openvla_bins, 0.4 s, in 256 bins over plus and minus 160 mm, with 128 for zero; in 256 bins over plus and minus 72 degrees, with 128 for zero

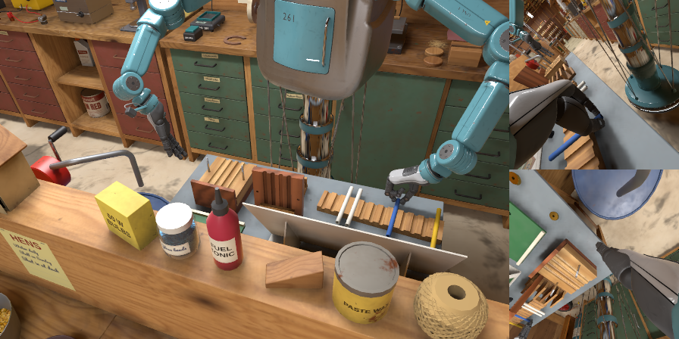R -190 -94 1159, 94 34 -4, -17 57 80, 30, tips 55 104 74, 27 144 97, 4 153 102. L 408 85 1116, 6 76 64, 90 24 -37, 0, tips 15 -36 124, 16 -58 125, 6 -44 73. Base. Camera 835, -6 -76 -64

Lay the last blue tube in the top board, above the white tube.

128 128 128 128 128 128 79 128 128 128 128 128 128 128 128 128 124 104 108 128 128 128 0 128 127 128 128 129 128 128 128 126 128 128 128
